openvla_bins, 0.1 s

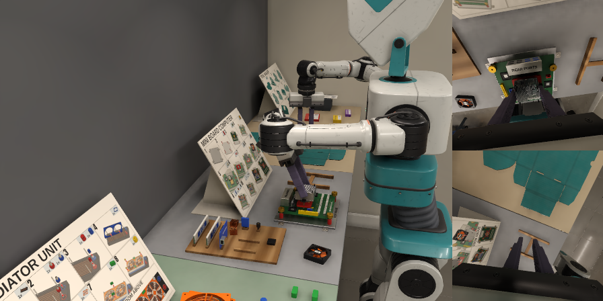R 312 -64 1691, 3 93 36, 100 0 -10, 26. L 263 129 1433, 41 89 20, 32 -35 88, 59. Base. Camera 722, -3 -93 -36

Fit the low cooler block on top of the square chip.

128 128 128 128 128 128 52 128 130 129 128 128 128 98 128 128 128
